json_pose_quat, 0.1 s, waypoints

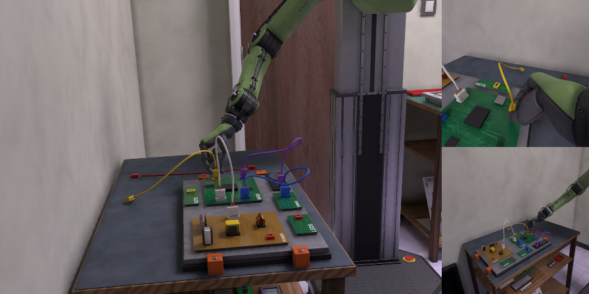R 385 -596 845, 50 4 -86, 4 -100 -2, 5, tips 15 33 124, 15 61 125, 7 45 63, -10 43 56. Base. Camera 1671 -613 1271, -96 3 -27, 4 100 -5
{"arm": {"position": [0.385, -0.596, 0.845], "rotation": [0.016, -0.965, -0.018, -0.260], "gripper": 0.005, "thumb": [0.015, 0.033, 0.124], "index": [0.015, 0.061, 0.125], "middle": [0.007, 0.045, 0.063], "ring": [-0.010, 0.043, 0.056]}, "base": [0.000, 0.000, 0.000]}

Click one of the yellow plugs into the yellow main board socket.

{"arm": {"rotation": [0.023, -0.962, -0.017, -0.272], "gripper": 0.000, "thumb": [0.015, 0.053, 0.118], "index": [0.019, 0.042, 0.118]}}
